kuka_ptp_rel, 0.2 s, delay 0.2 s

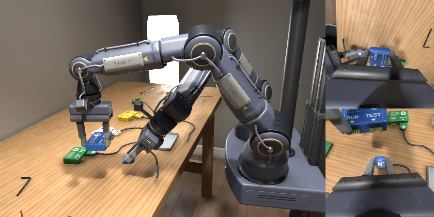R joints -60 62 -3 75 -62 47 90, 482 250 68, 68 8 -73, 11 -99 0, 31. L joints -2 35 -11 62 -13 82 92, 563 316 144, 0 0 -100, 99 12 0, 59. Torso joints 401. Camera 207 1003 514, 20 -92 -34, -98 -20 -3

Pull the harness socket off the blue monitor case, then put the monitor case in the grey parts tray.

R: PTP_REL {A1 -0.24, A2 1.17, A3 -0.79, A4 0.37, A5 -0.69, A6 -1.22, A7 1.60}
R: GRIP(0.0)
L: GRIP(49.3)
